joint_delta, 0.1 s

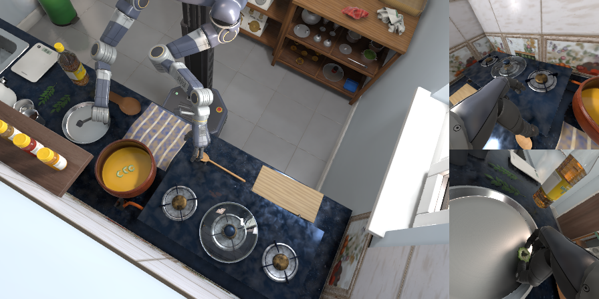R joints 17 56 -66 40 32 -109 147, 525 -274 0, 0 1 -100, -61 -80 -1, 17, tips 16 24 106, 17 68 107, 6 44 65, -10 40 59, -21 41 53. L joints -41 76 78 100 -49 -70 -4, 588 267 251, 29 -29 -91, -71 -71 0, 86, tips 15 4 124, 24 -97 125, 6 -97 126, -10 -40 66, -21 -39 59. Torso joints 658. Base. Camera 958 484 1386, -35 -7 -93, -37 93 7

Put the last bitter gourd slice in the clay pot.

R510507504530499473499497t500501499i501496499m500500499r499501499l500500500 L500500500501500500500501t500500500i500500500m500499500r499500500l500500500
